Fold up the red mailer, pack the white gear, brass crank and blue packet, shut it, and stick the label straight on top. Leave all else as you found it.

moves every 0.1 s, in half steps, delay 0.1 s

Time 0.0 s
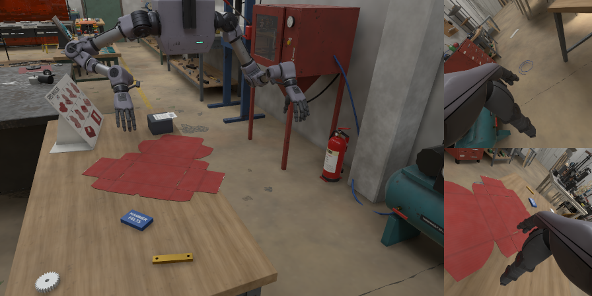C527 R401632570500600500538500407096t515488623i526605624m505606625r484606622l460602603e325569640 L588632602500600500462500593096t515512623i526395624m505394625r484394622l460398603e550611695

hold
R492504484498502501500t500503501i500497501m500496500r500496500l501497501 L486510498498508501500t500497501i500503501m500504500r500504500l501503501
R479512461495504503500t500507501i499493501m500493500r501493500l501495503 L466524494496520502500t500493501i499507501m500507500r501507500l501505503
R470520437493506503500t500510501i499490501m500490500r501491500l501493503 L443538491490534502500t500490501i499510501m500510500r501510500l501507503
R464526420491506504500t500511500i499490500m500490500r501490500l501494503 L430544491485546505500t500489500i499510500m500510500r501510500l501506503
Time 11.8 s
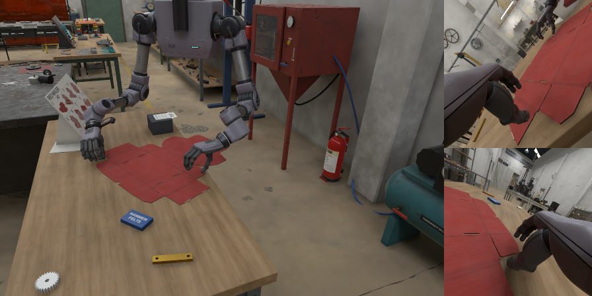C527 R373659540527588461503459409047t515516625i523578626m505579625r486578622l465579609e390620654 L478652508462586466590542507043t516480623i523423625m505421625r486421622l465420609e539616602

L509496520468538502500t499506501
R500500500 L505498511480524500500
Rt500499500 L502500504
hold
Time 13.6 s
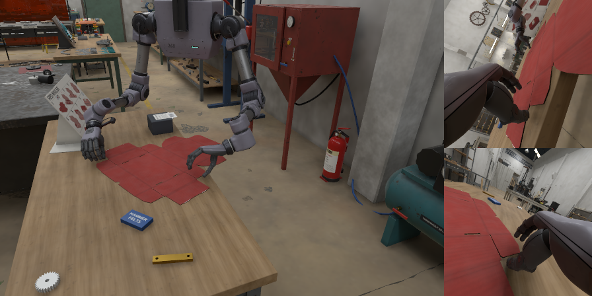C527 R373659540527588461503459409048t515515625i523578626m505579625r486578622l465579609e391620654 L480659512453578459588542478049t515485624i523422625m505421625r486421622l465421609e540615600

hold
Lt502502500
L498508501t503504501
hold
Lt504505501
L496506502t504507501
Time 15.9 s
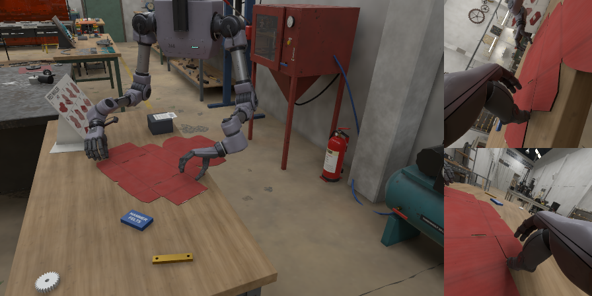C527 R376659545527588462504459409047t515516624i523578626m505579625r486578622l465579609e392621659 L471659507454579459589541479050t516486625i523422625m505421625r486421622l465421609e530616596

R501500548t500498500 L460504472t501499500
R506500550 L460502472
R510502550 L464502475
R516502548 L465502477
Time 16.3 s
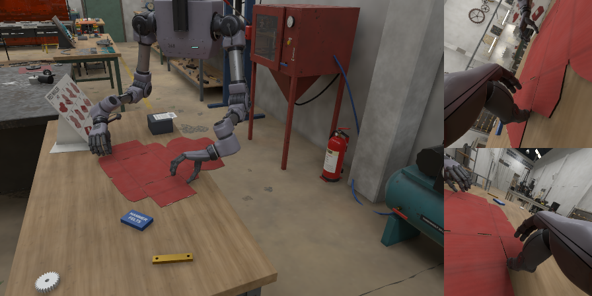C527 R377659555527588461504459409048t515516624i523578626m505579625r486578622l465579609e392620670 L463659502454579460589541479048t516484624i523422625m505421625r486421622l465421609e522615591

R519502549 L465502477500498500500
R519500546 L462502476
R522500543 L461502474500500500500t500501500
R526502536 L460502470
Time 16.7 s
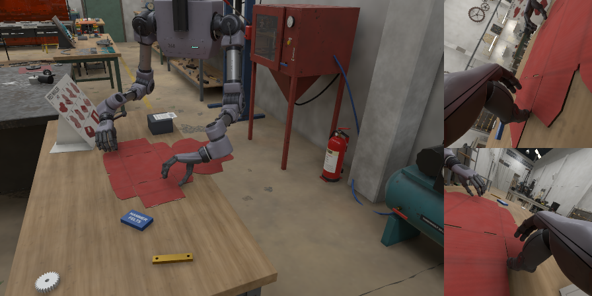C527 R382659564527588462504459409048t515516624i523578626m505579625r486578622l465579609e395618680 L455659497454579459589541480048t515484624i523422625m505421625r486421622l465421609e514613585

R529502533 L461502470
R532502531t501498500 L462500471
R534500530 L465502472
R532502525 L468502475
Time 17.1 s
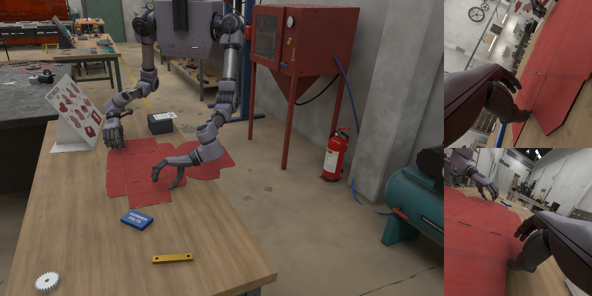C527 R388659571527588462504459409047t515516624i523578626m505579625r486578622l465579609e401617686 L447660490454579460589541480048t515484624i523422625m505421625r486421622l465421609e507609578

R526500519 L474500481t500502500
R516500510 L484500490
Rt500498500
L499502498
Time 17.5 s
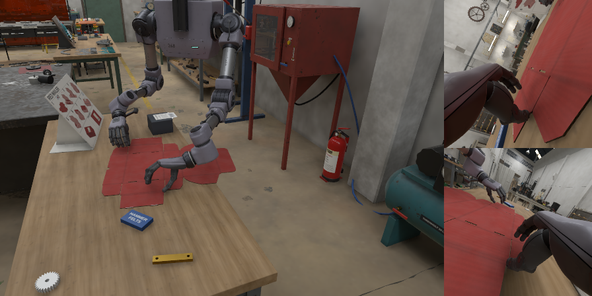C527 R392659573527588461504459409049t515515624i523578626m505579625r486578622l465579609e405616688 L444659488454579459589541480049t515485624i523422625m505421625r486421622l465421609e504607575

R500502500
hold
R501500502 L500498500
R501488502 L500486500
R500470500t499499501 L501468502
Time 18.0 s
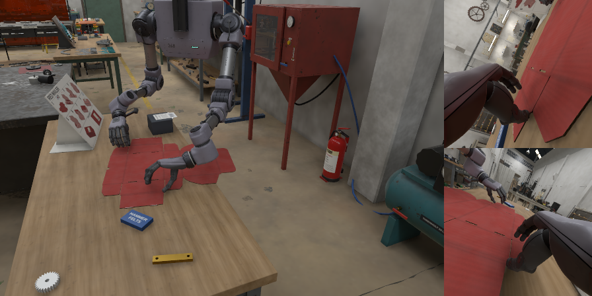C527 R392659574527588462504459409049t515514624i523578626m505579625r486578622l465579609e405616689 L444659488454579459589541480049t515486624i523422625m505421625r486421622l465421609e504607575

R500448500t500501500 L505454511t500499500
R497438493 L508452523503500501500
R486462465497502504500 L519472546512498501500
R471496430494506507500 L531496570523496502500
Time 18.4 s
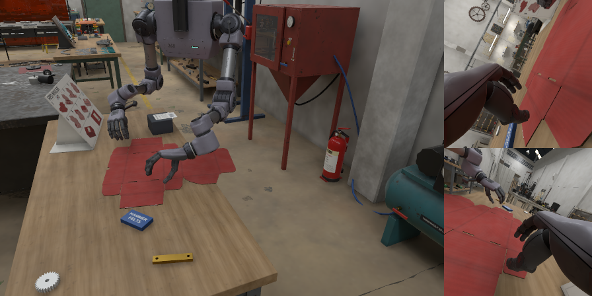C527 R391649571526588461504459409048t515515624i523578626m505579625r486578622l465579609e404617687 L446650493454580462589542481049t515485624i523422625m505421625r486421622l465421609e506611581

R467516407494508510500 L537512589529494504500
R470518404494508511500 L538514595529494504500
R473516400494506511500 L537514602528496502500
R478512397494506511500 L533508604528498502500
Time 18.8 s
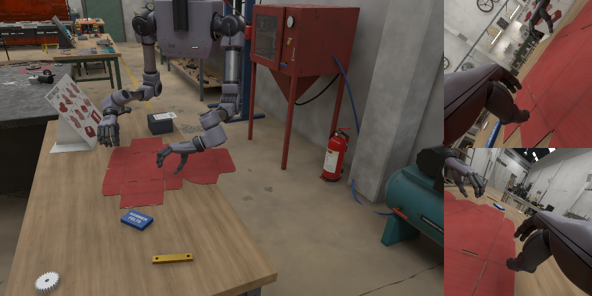C527 R383652551518588456502455411048t515515624i523578626m505579625r486578622l465579609e405621667 L454653513454586476589546494049t515485624i523422625m505421625r486421622l465421609e516618598

R484508395494504511500 L531504603527500501500
R490504394495502513500 L529500604527500501500
R497502395495500513500 L527494604527500501500
R503500395497498512500 L526488607527500501500
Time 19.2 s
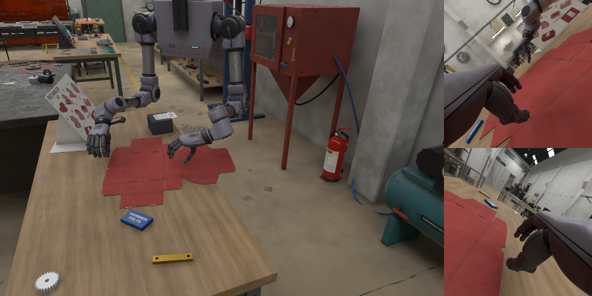C527 R380653529510588453505452412048t515515624i523578626m505579625r486578622l465579609e407621646 L460652535454589492589546504049t515485624i523422625m505421625r486421622l465421609e525621614

R512498395498496514500 L523484606526500499500
R518496392501494515500 L521480605526502499500
R528492394501492515500 L519476602526502499500
R534488398501490515500 L519476593524502500500
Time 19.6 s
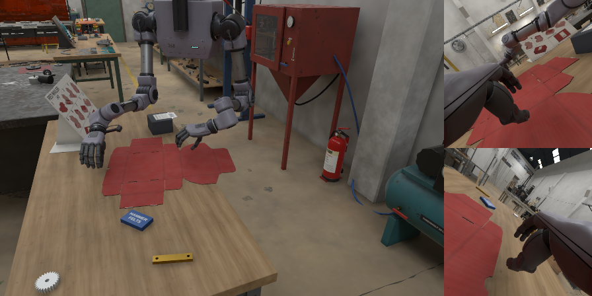C527 R383653507504588453513453413048t515515624i523578626m505579625r486578622l465579609e408616624 L465648557455589508589544512049t515485624i523422625m505421625r486421622l465421609e533619630

R542484401500488518500 L515476584522502499500
R545480408500488518500 L512480567515502499500
R550474414500486518500 L505486539
R552472423500484518500 L502496514504500500500
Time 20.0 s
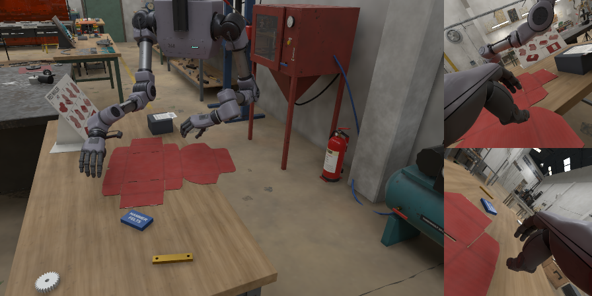C527 R392649488498589454527456414048t515515624i523578626m505579625r486578622l465579609e410605605 L468644572456588518590541516049t515485624i523422625m505421625r486421622l465421609e539617639

R548472433501484515500 L500500500
R540474448500488513500
R524484471
hold
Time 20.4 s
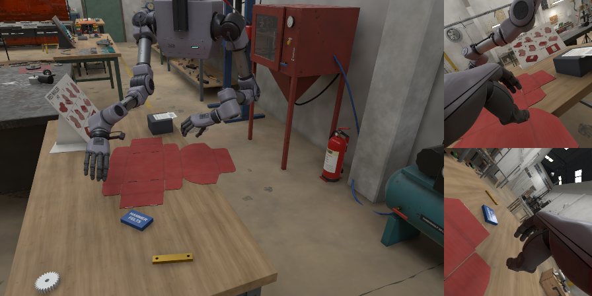C527 R400643476493588453538459417048t515515624i523578626m505579625r486578622l465579609e412596595 L468644572456588519590541516049t515485624i523422625m505421625r486421622l465421609e539617639

R501502502
hold
B500500501
B500497504
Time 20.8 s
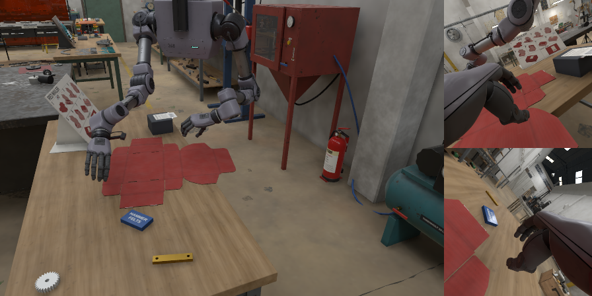C527 R400644476493588453538459417048t515515624i523578626m505579625r486578622l465579609e412596595 L468644572456588519590541516049t515485624i523422625m505421625r486421622l465421609e539617639

B500491510
B500484518
B501476526
B502469533
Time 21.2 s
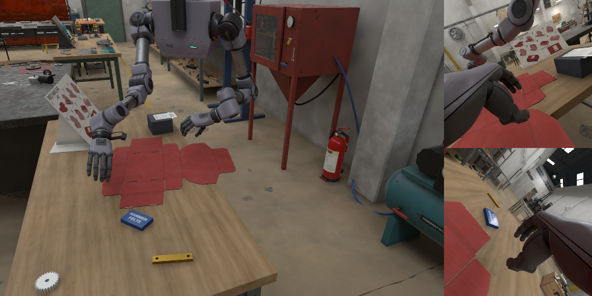C527 R403644475496588453542459419048t515515624i523578626m505579625r486578622l465579609e409596594 L466644574455588517589541520049t515485624i523422625m505421625r486421622l465421609e534616645

B502464540
B502457548
B503452554
B504446559
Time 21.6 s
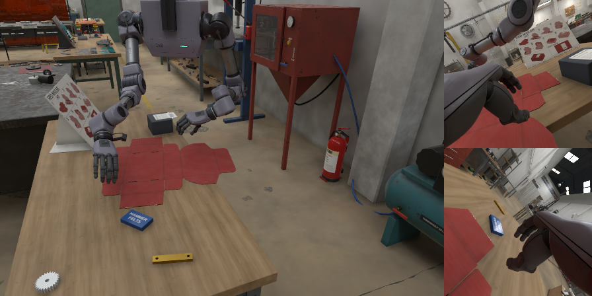C527 R410644473502588453552459425048t515515624i523578626m505579625r486578622l465579609e400596591 L460644579454588511585541532049t515485624i523422625m505421625r486421622l465421609e517616658

B505442563
B505438568
B506434574
B507431577
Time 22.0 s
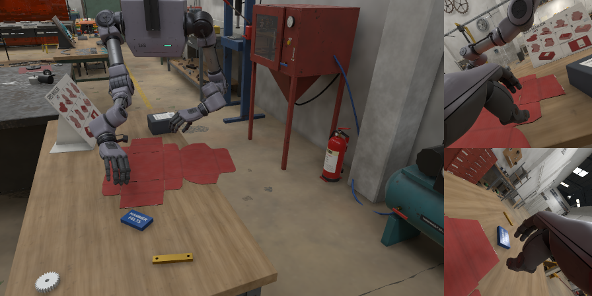C527 R420644470511588454566459437048t515515624i523578626m505579625r486578622l465579609e388596585 L448644584452588502577541548049t515485624i523422625m505421625r486421622l465421609e490616673

B507428580
B507426583
B507426583
B508423585
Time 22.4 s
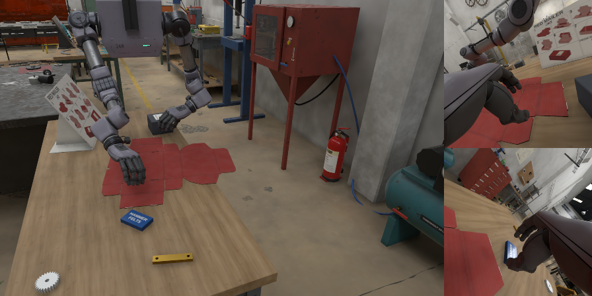C527 R433644470521588458579459454048t515515624i523578626m505579625r486578622l465579609e375596574 L434644588453588491564541565049t515485624i523422625m505421625r486421622l465421609e454616683

B508422585
B508424584
B508425584
B507429580
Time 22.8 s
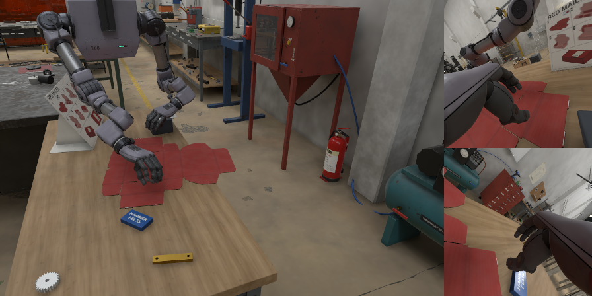C527 R445644473530588464588459474048t515515624i523578626m505579625r486578622l465579609e365596559 L418644587457588479546541578049t515485624i523422625m505421625r486421622l465421609e414616685

B506430578
B505434573
B505436570
B505440566
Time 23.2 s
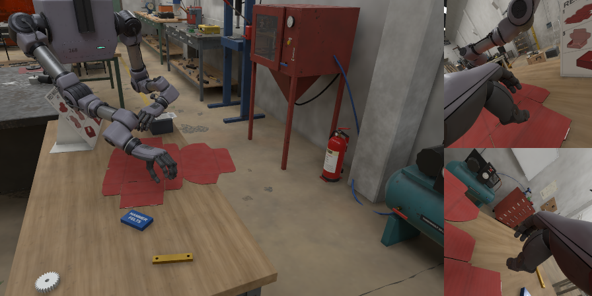C527 R456644478538588472591459494048t515515624i523578626m505579625r486578622l465579609e358596545 L405644584462588471528541587049t515485624i523422625m505421625r486421622l465421609e380616678

B505445561
B504451554
B503456548
B502462543
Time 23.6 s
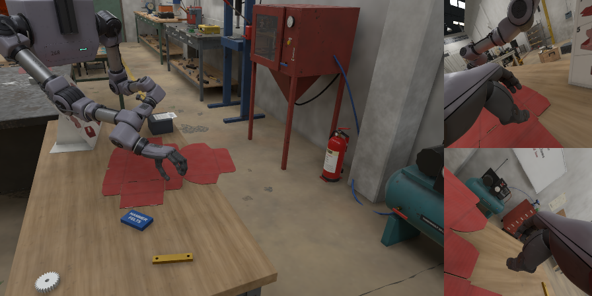C527 R464644483542588478591459509048t515515624i523578626m505579625r486578622l465579609e356596534 L396644579468588465514541590049t515485624i523422625m505421625r486421622l465421609e356616669

B502468537
B501475528
B501481520
B500489512
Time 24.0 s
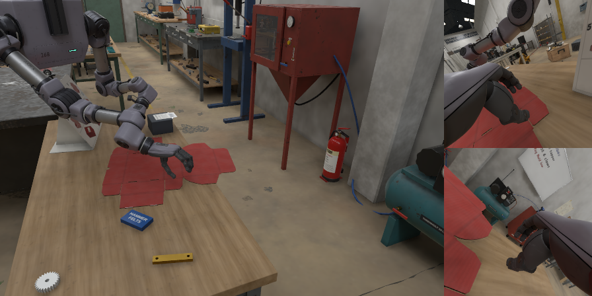C527 R467644487544588482590459517048t515515624i523578626m505579625r486578622l465579609e356596528 L391644576471588462506541591049t515485624i523422625m505421625r486421622l465421609e343616662

hold
hold
hold
hold
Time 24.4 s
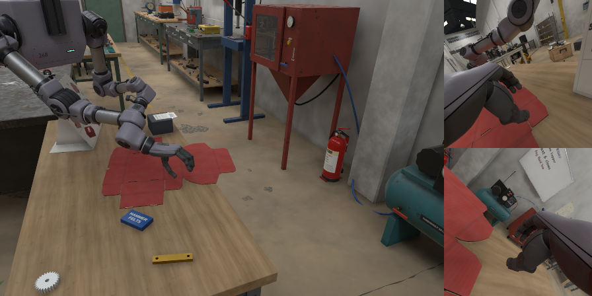C527 R468644488544588483590459517048t515515624i523578626m505579625r486578622l465579609e356596527 L391644576471588462505541591049t515485624i523422625m505421625r486421622l465421609e342617661

hold
R500504500 L500504500
R500516500e500516500 L500516500e500516500
R500530500e500532500 L500530500e500532500
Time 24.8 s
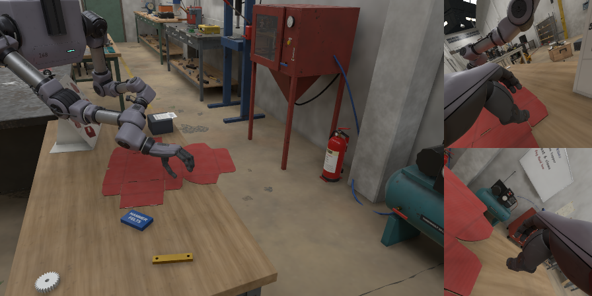C527 R468645488544588482589459517048t515515624i523578626m505579625r486578622l465579609e356596527 L391645576471588462506541591049t515485624i523422625m505421625r486421622l465421609e342617661

R500534500e500538500 L498534501e501536502
R500520500e500524500 L500522500e501524502
hold
L502500499
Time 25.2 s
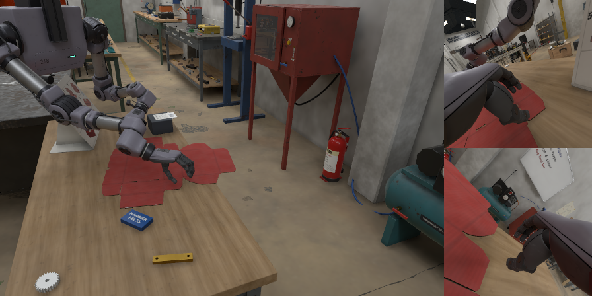C527 R468650487544588482590459517048t515515624i523578626m505579625r486578622l465579609e356602527 L391650576471588462505541591049t515485624i523422625m505421625r486421622l465421609e342623661

hold
hold
hold
R491500495 L492498497
R482500491 L486498493500502500500
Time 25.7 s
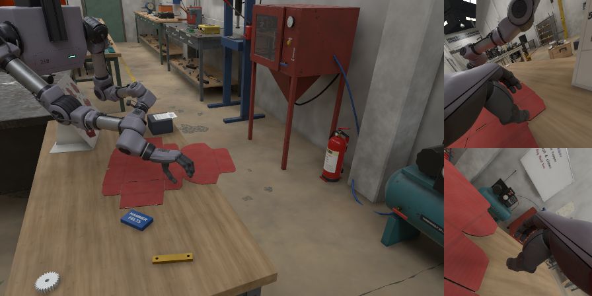C527 R467649487544588482589459517048t515515624i523578626m505579625r486578622l465579609e355602527 L391650576471588462505541591049t515485624i523422625m505421625r486421622l465421609e342623661

R475502490500502500500 L482498491
R478502491 L485498492502502499500
R487502495 L491498495
hold
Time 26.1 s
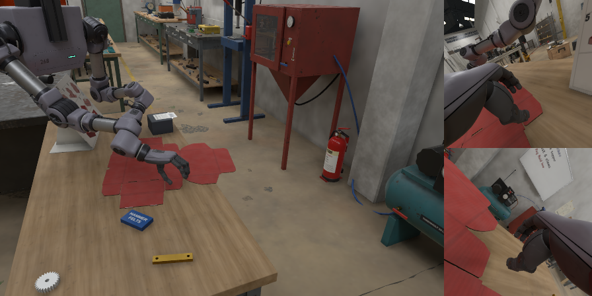C527 R463650485544588482590459517048t515515624i523578626m505579625r486578622l465579609e352606528 L388650574471588463507540591049t515485624i523422625m505421625r486421622l465421609e338623656

hold
L501500502
R500500500
R496506502 L495506503
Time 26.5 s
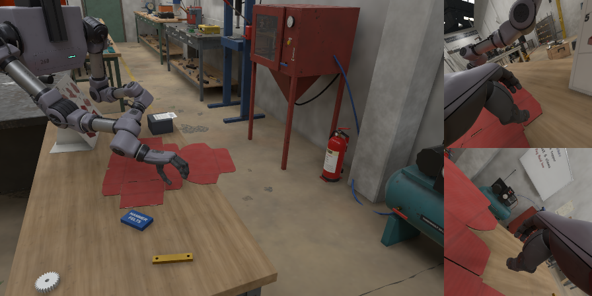C527 R463650485544588482590459517048t515515624i523578626m505579625r486578622l465579609e352606528 L388650575471588463507540591049t515485624i523422625m505421625r486421622l465421609e338623657

R495514503 L492514502
R495524503 L494524501
R498532501 L497532499
R500536500 L500536500
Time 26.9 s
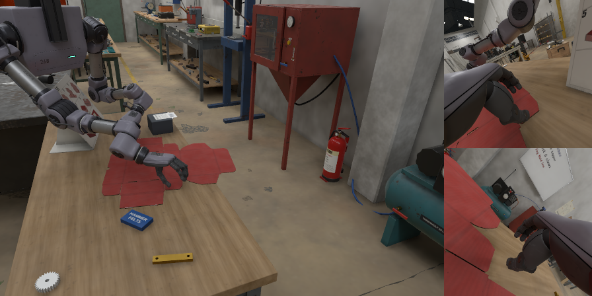C527 R462654486544588482590459517048t515515624i523578626m505579625r486578622l465579609e351606528 L386654575471588463507540591049t515485624i523422625m505421625r486421622l465421609e336623656

R500534500 L500536500
R495524503 L505524497
R489512505 L510510493
R488502508 L514502491
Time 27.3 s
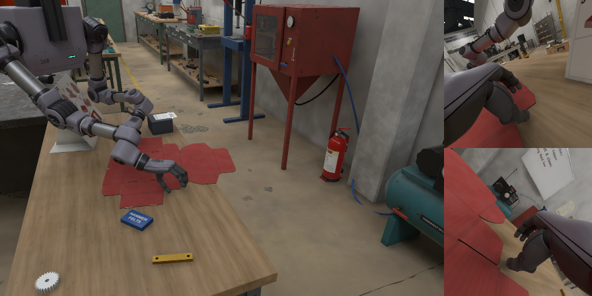C527 R461659486544588482590459517048t515516624i523578626m505579625r486578622l465579609e351606527 L387659574471588463507540591049t515485624i523422625m505421625r486421622l465421609e337624654

R485502509 L514500491
R483502506 L514500496500502500500
R481502502 L517500499500504500500
R480502494 L520500506499506498500
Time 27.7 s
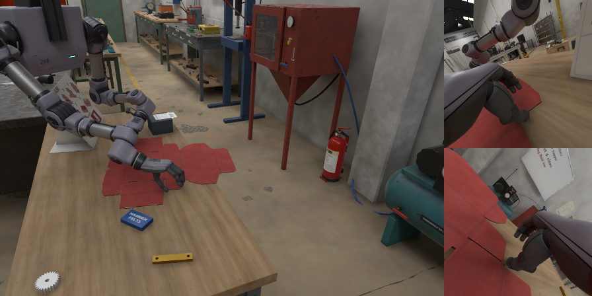C527 R458659487544588482590459517047t515516624i523578626m505579625r486578622l465579609e347609530 L390659573470588463508540591049t515485624i523422625m505421625r486421622l465421609e340625653

R473502486t500498501 L522500514500508500500
R465502481 L529502519500512500500
R457502478 L537502522500514500500
R454502477t499496500 L542500520500516500500
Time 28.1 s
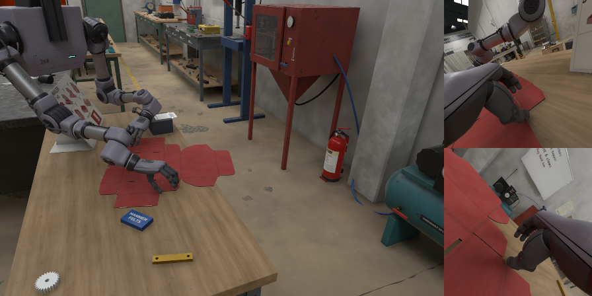C527 R451659484544588482590459517046t515517625i523578626m505579625r486578622l465579609e342613530 L396660576468588466515541590048t516484624i523422625m505421625r486421622l465421609e351624657

R452502478 L544500519500516500500
R452502478t500496500 L546500514500516500500
R455502479t500496500 L546500509500514500500
R456502477t500496500 L549500501500514500500
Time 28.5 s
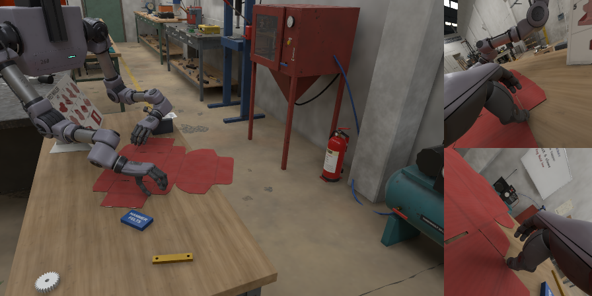C527 R441659480544588482590459517047t515516624i523578626m505579625r486578622l465579609e334618529 L406659580464588469525541588048t515484624i523422625m505421625r486421622l465421609e364624657

R461502474 L549500492500514500500
R464502471t500496500 L550500485500514500500
R469502468t500496500 L546500481500514500500
R472504469 L545500479500512500500
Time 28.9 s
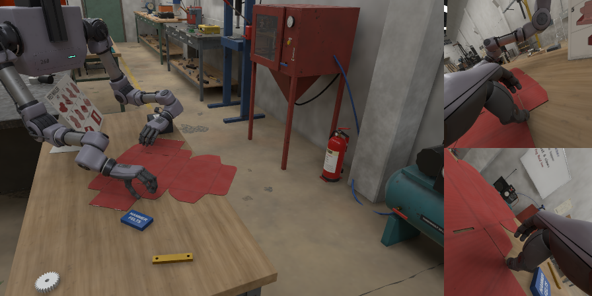C527 R434659475544588482590459517048t515516624i523578626m505579625r486578622l465579609e328621525 L416659577461588473534541585048t515484624i523422625m505421625r486421622l465421609e376623648

R473504471 L544500477502510499500
R476502472 L542500476502510499500
R479502474 L536500474499510498500
R483502477t499495501 L533500476500508500500
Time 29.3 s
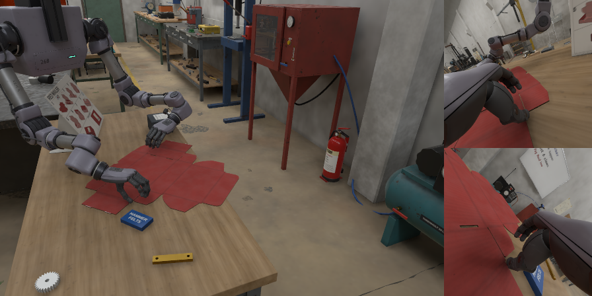C527 R429659469544588482590459517048t515516624i523578626m505579625r486578622l465579609e324621521 L425659572459588476540541582048t515484624i523422625m505421625r486421622l465421609e385622637

R488502479 L527500478502506499500
R489504481 L526500481502506499500
R489504481 L522500481499504498500
L514498487
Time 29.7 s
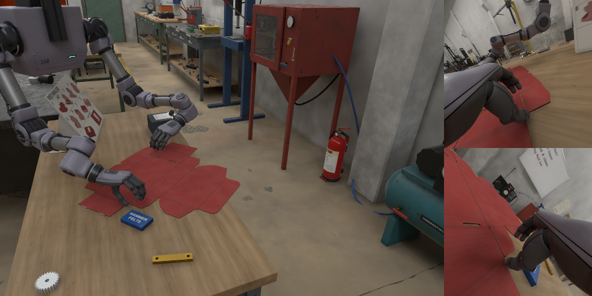C527 R427659465544588482590459517047t515516625i523578626m505579625r486578622l465579609e322621518 L430659568458588478544541580048t516485624i523422625m505421625r486421622l465421609e391619629

Rt499495500 L505500496500502500500
hold
Lt499500500
R497504499t500495499
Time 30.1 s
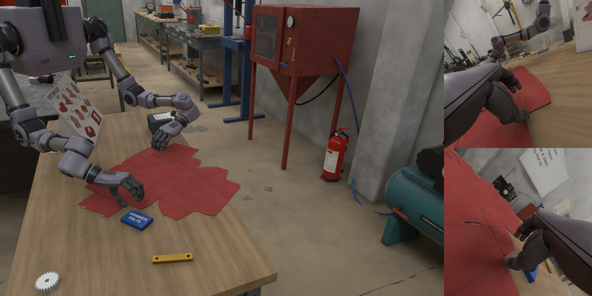C527 R427659465544588482590459517048t514516625i523578626m505579625r486578622l465579609e322621518 L431659567458588478544541580048t515485624i523422625m505421625r486421622l465421609e392618628

R490504498 L505500496
R484502494 L511500495
R490496487t501495500 L508494503
R500484480 L498482514
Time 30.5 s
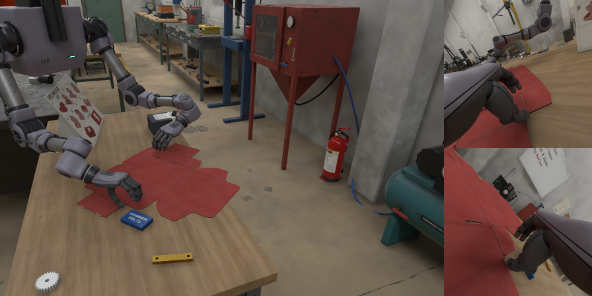C527 R424659463544588482590459517050t515513624i523578626m505579625r486578622l465579609e320622517 L432659567458588478544541580048t515485624i523422625m505421625r486421622l465421609e393618627

R505456482 L495456518
R507432486t500503501 L496434515
R506430489 L497434512
R503446492t500504500 L498446510
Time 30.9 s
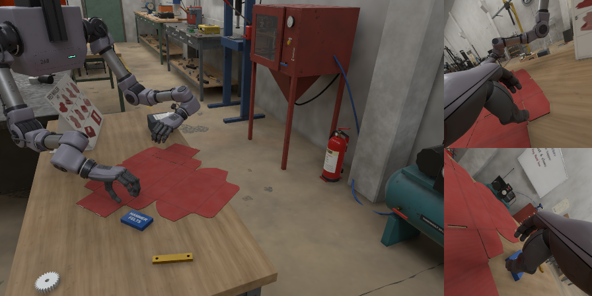C527 R425648460544588482590459517050t515513625i523578626m505579625r486578622l465579609e321620514 L431648570459588478545540580048t515485624i523422625m505421625r486421622l465421609e393618634

R500472496 L497472504
L498490501
hold
R500500500
hold
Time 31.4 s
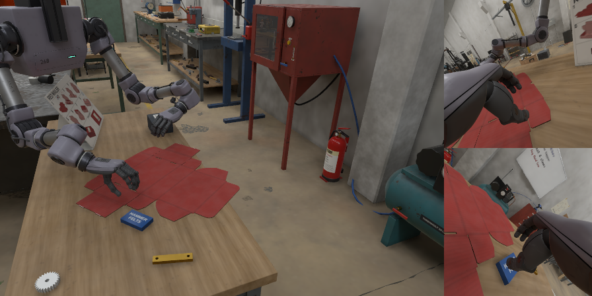C527 R425644460544588482590459517048t515515624i523578626m505579625r486578622l465579609e321620513 L431644571458588478544541580048t515485624i523422625m505421625r486421622l465421609e393618635

hold
L502500499
hold
L502500499
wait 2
Lt500501500i500499500m500501500
Lt500507501i500492501m500511495r501506498l500502500
Lt500516501i501483501m500526480r502523487l503516498
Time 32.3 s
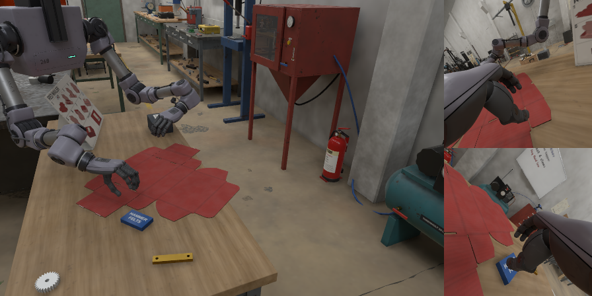C527 R425644460544588482590459517048t515515624i523578626m505579625r486578622l465579609e321620513 L431644571458588478544541580049t515485624i523421625m505422625r486421622l465421609e394618635

Lt501523499i502480500m500531462r502535468l507537482
Lt501520498i502483498m500521458r502531455l507539460
Lr500514460l504521459
Lt500505499m500501489r500503478l501505474
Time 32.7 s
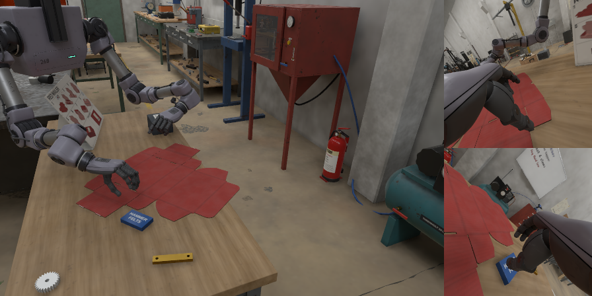C527 R425644460544588482590459517048t515515624i523578626m505579625r486578622l465579609e321620513 L431644571458588478544541580068t515510624i526398625m505456581r489460581l473463579e394618635

Lm500500496r500500492l499499489
Lr500500498l500499494
Rt499499500i500501500m500499500
Rt500493501i501508501m500489495r500494498l500499500
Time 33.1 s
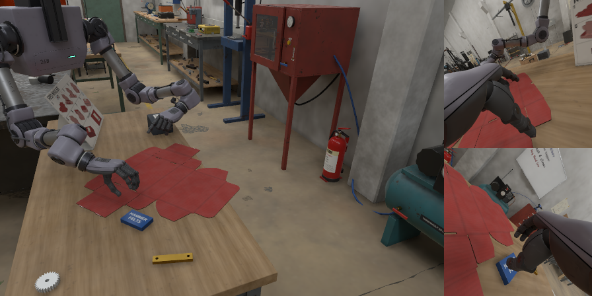C527 R425644460544588482590459517048t515515624i523578626m505579625r486578622l465579609e321620513 L431644571458588478544541580072t515512623i526396625m505456574r489460567l473462560e394618635

Rt500484501i502517501m500474480r502477488l503484497
Rt500477500i502520500m500469461r502466468l507464482
Rt500480498i502517498m500479458r502470455l507462461
Rr500487463l504478456
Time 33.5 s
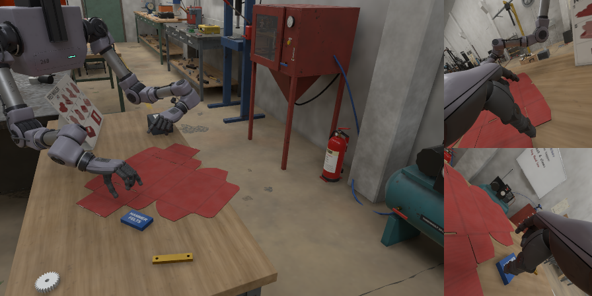C527 R425644460544588482590459517062t515495625i525599626m505547594r489547598l471550598e321620513 L431644571458588478544541580072t515512623i526396625m505456574r489460567l473462559e394618635

Rr500497481
Rm500500496r500499493l500500491
Rm500500498r500500495l500501497
B498498499
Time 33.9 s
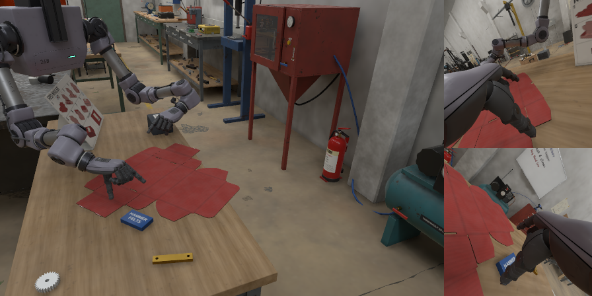C527 R425644460544588482590459517071t515488623i526604625m505544575r489539569l473537562e321620513 L431644571458588478544541580072t515512623i526396625m505456574r489460567l473462559e394618635

B494494497
B492491496
B494493497
hold
